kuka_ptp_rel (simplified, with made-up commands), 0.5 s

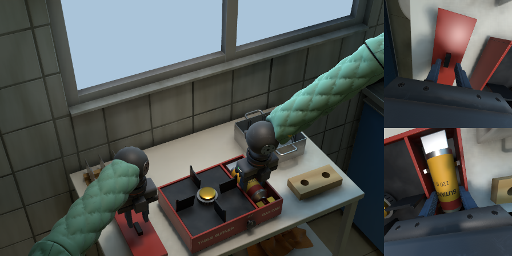R joints 128 6 -131 109 -67 47 -105, 677 112 879, 14 2 -99, 13 -99 0, 53. L joints 119 71 -122 114 96 -81 46, 672 456 882, 0 0 -100, 10 -99 0, 34. Torso joints 537. Camera -254 630 1985, 72 -26 -64, -35 -94 -1

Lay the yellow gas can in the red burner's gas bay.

R: PTP_REL {A1 1.15, A2 0.48, A3 0.70, A4 -0.14, A5 1.60, A6 1.07, A7 -1.22}
R: GRIP(54.2)
L: PTP_REL {A1 -1.02, A2 0.17, A3 -0.56, A4 -0.01, A5 -0.94, A6 1.24, A7 -0.08}
SET_torso({t1 1.2})
